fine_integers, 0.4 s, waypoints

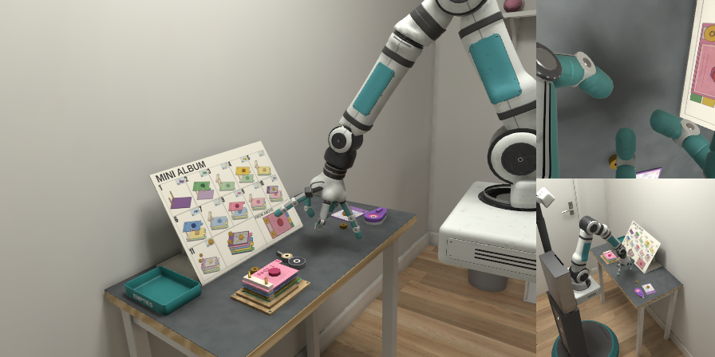R 523 65 875, 33 8 -94, 50 -86 11, 42, tips 0 -29 133, 113 -37 129, 17 23 132, -17 23 132, -112 -37 129. Base. Camera -28 1002 1339, 58 -76 -29, -81 -58 -7
52273,6482,87460,29656,8228,5415,4201,0,-2938,13282,11253,-3674,12896,1729,2326,13236,-1670,2328,13228,-11233,-3671,12898,0,0,0

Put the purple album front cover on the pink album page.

53050,-1129,87486,31314,-3473,4604,4198,0,-2905,13209,11219,-3610,12908,1742,2331,13230,-1659,2292,13230,-11238,-3680,12890,2,0,0
